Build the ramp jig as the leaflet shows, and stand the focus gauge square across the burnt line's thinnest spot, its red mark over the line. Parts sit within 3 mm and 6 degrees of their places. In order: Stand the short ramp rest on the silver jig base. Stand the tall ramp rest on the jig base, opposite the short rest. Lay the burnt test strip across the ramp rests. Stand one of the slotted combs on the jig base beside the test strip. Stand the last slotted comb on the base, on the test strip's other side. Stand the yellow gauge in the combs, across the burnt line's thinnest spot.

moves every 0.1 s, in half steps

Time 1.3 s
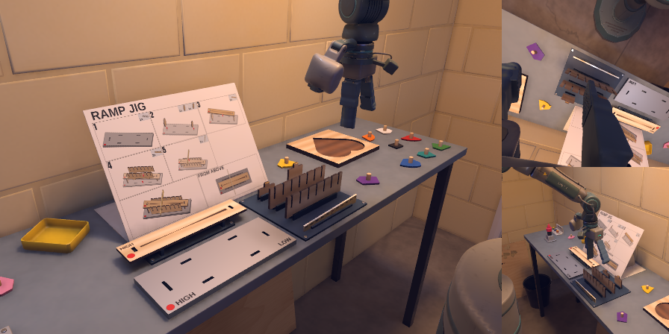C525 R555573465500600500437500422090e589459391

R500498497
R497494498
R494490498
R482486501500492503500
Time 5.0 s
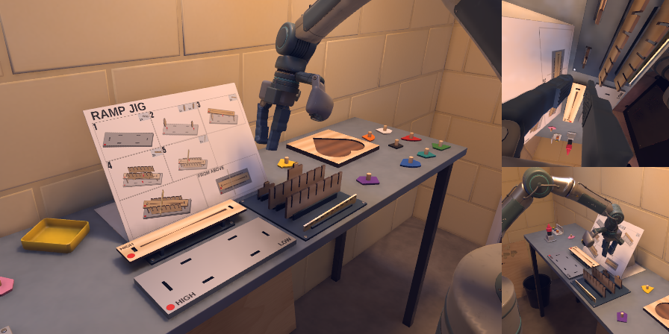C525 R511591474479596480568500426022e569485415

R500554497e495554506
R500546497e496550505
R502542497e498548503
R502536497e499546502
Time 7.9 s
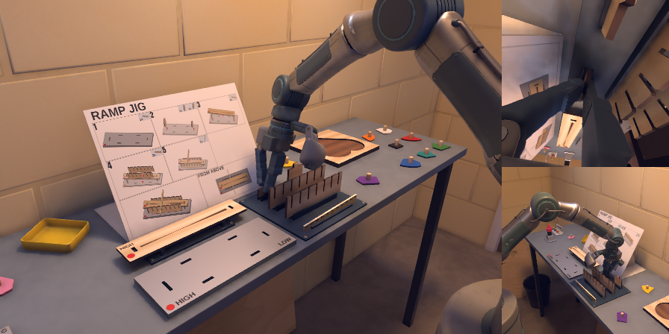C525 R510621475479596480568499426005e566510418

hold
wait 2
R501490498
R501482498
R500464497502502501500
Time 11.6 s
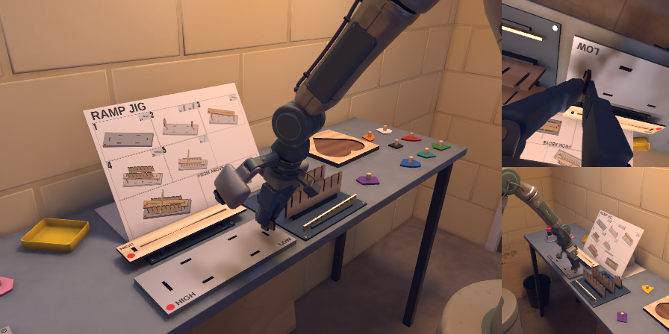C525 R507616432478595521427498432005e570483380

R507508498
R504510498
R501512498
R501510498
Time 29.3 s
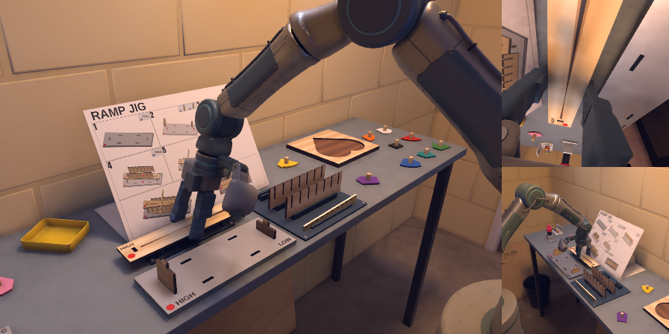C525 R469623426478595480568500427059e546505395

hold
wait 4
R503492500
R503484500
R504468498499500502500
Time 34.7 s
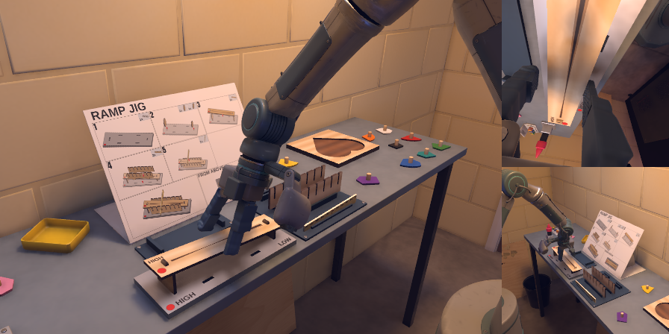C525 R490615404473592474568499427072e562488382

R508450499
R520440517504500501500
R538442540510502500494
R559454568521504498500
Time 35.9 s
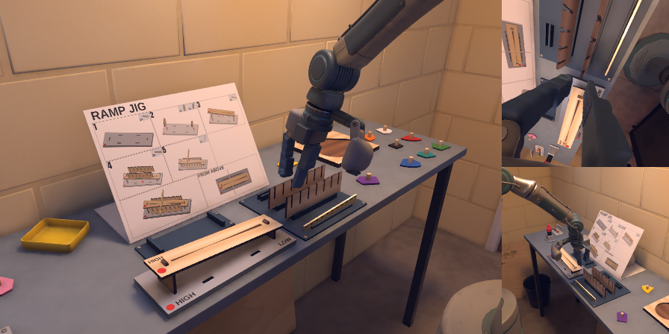C525 R526600446477597500566515427023e584480384

R572504575470498498500
R561506562476498499500
R551508552483498500500
R539512538
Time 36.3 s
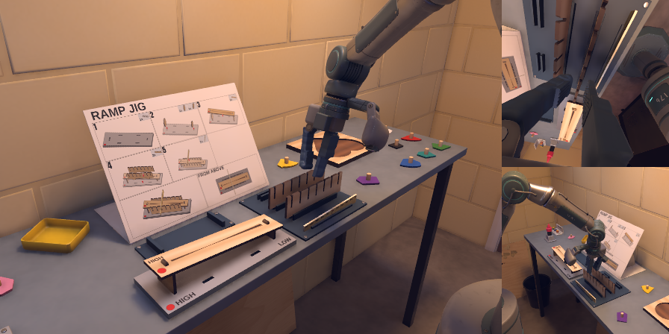C525 R539602460478596481568501426023e585487400

R525518526497500500500
R512520511
R503514502
R501506498501500498500
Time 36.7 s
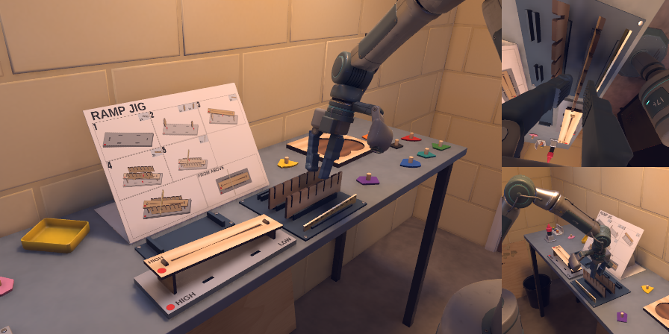C525 R542606464477595480568500426023e586490405

hold
hold
R500498497
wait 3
R499498494
hold
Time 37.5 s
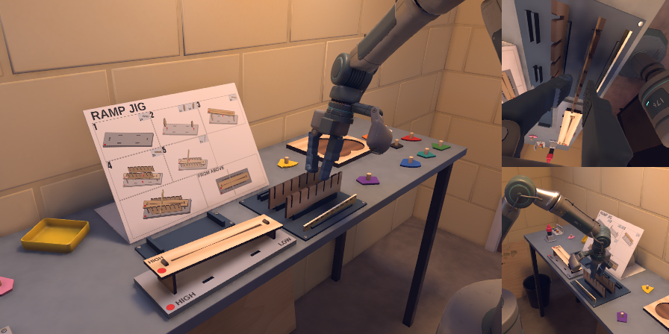C525 R543606464478595480568500426023e586490405

hold
hold
R501502498
R500510500
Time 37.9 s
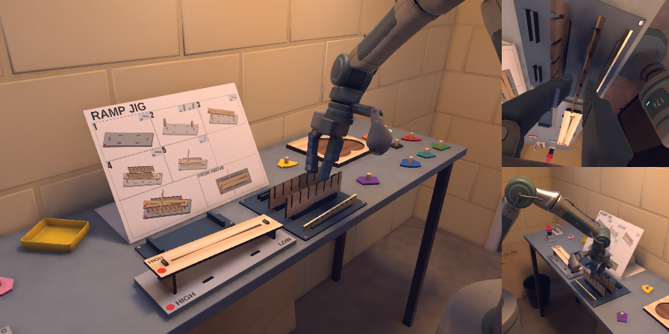C525 R542607464478595480568500426023e586490405

R500518500
R497524500
R498526499
R498524499
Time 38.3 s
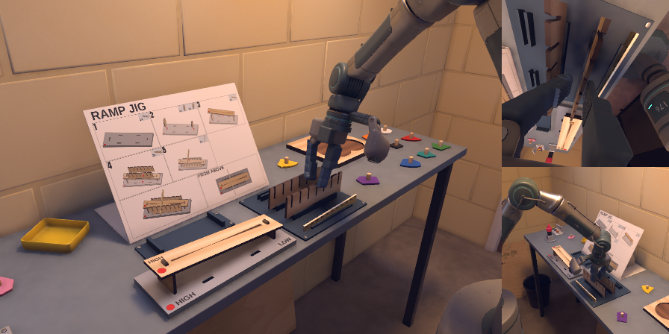C525 R542612464478595480568500426023e584492407

R498518499
R498510499
hold
hold
R501498498500500500477
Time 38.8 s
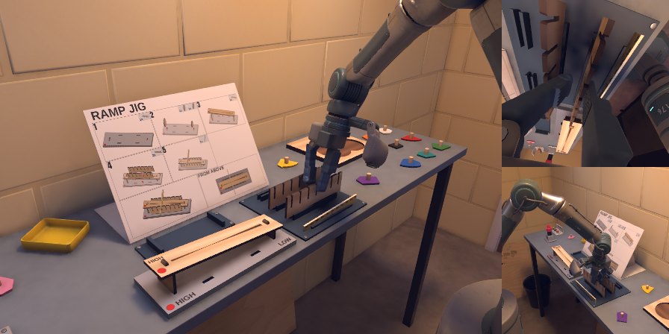C525 R542614465478595480568500426023e584493409

hold
hold
hold
hold
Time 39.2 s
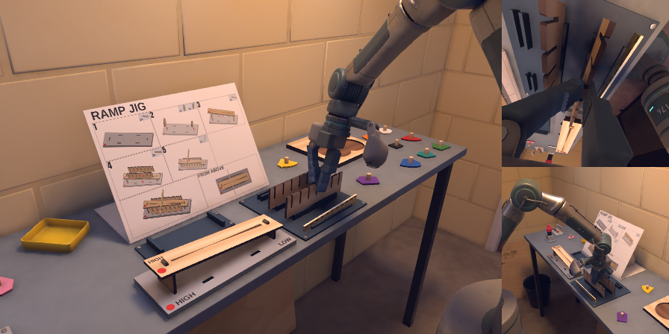C525 R542614465478595480568500426005e584494409

hold
hold
hold
hold
R500490497
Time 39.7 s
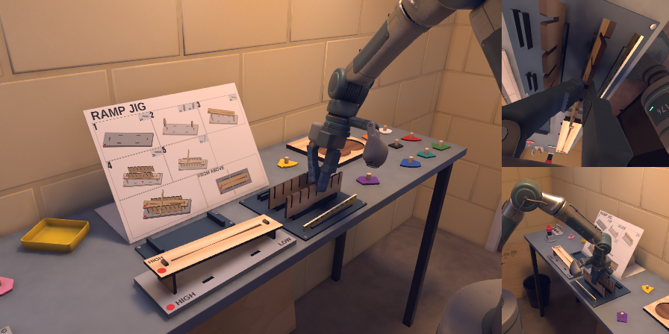C525 R542614465478595480568500427005e584494409

R500480497
R498462496
R494450491503500500500
R481442471508502499500
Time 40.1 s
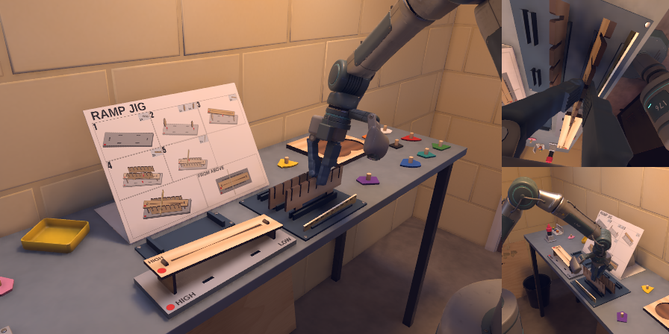C525 R541608465478596480568500426005e585491406

R463444448514502498500
R447452427524502498500
R435464413533502499500
R428474402532502501500
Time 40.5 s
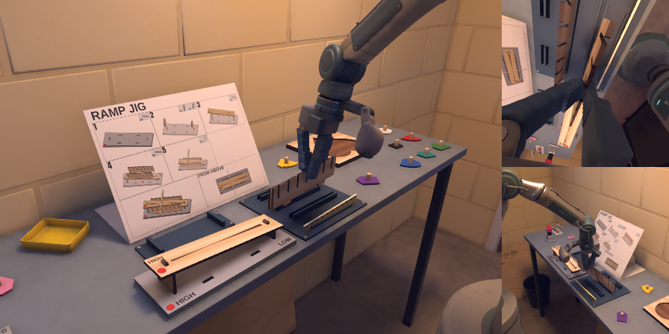C525 R532599452479598496566511426005e585481388

R424480397525502503500
R423488396
R422492393496498505500
R424498390478496503500
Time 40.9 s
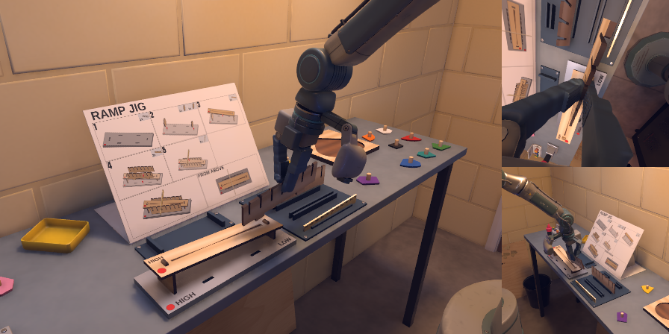C525 R516597431478597507566520427005e584477373

R427502390467496501500
R433508399466494500500
R440514409468496499500
R451524424476496499500
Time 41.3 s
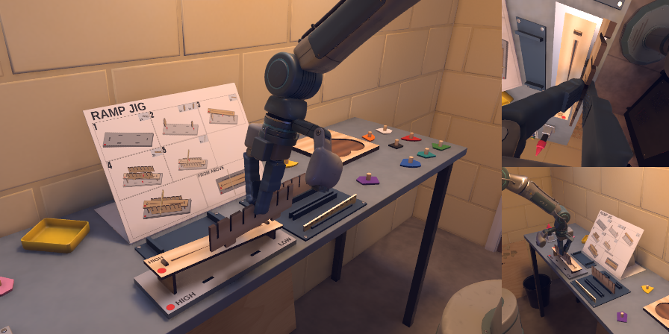C525 R502599410479597486568504427005e576479373

R461532442483498500500
R476536462490498500500
R490538480
R498528493
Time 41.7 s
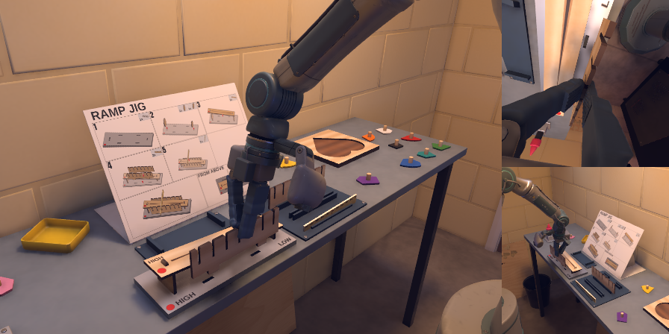C525 R496605402480596479569498427005e569482375

R501518498
R502506501
R503502500
hold
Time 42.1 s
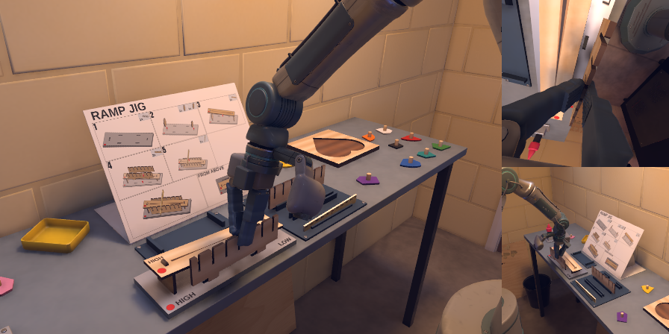C525 R496609401480596478569498427005e568483376

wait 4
R502496501
R503496502
hold
R503498500
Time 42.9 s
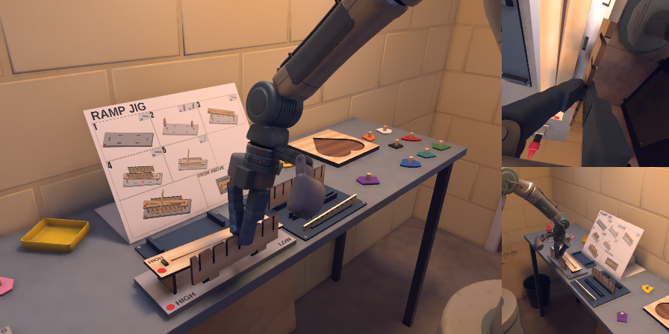C525 R496609401480596478569498427005e568483377

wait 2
R498502503499502502500
R491504508497502500500
R488506513
R488506513
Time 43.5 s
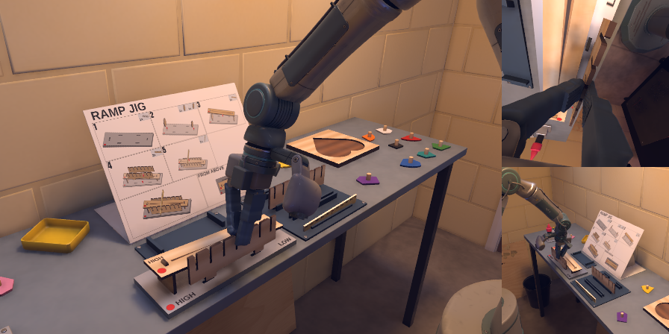C525 R495610403479595477568497427005e566485378

R493508510
R499508504
R502508501
R501510498
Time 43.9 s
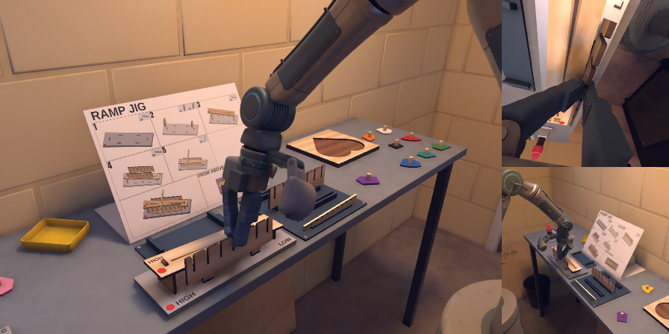C525 R494612404479595477568497427005e564486380

R501512498
R501514498
R501514498
R501510498
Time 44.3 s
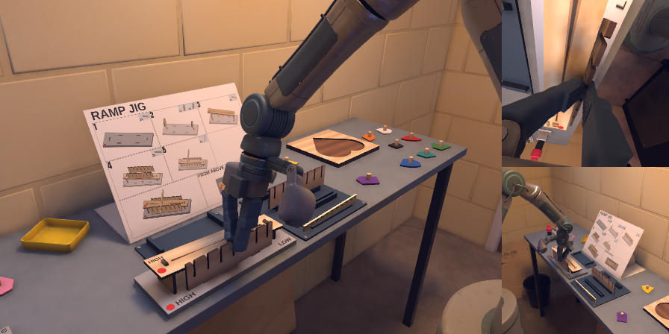C525 R494615405479595478568498427005e563487381

hold
hold
R501498498
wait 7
R501498498500500500510
hold
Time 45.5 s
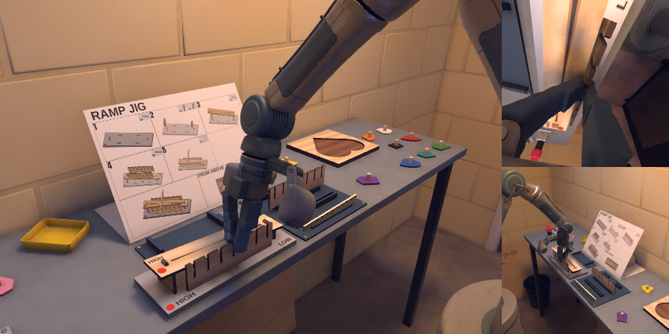C525 R494615405479595477568497427005e562487381

hold
hold
hold
hold
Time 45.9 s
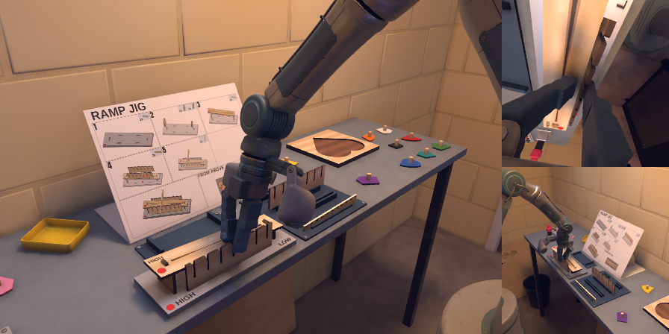C525 R493615405479595477568497427016e562487381

R504492498
R504486495
R505468494
R507454498500502500500
